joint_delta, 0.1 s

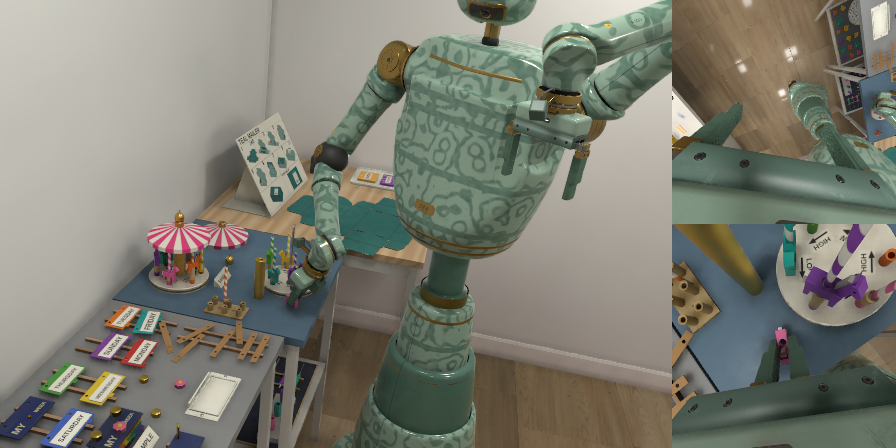R joints 18 28 -68 81 41 -100 -11, 294 -258 31, 9 -43 -90, -98 -21 0, 13. L joints 5 140 2 123 161 -83 47, 300 350 593, 0 0 -100, 0 -100 0, 110. Torso joints 557. Base. Camera 1250 880 948, -62 -66 -42, -76 65 11

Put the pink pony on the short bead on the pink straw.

R495518510548517462508496 B500500500
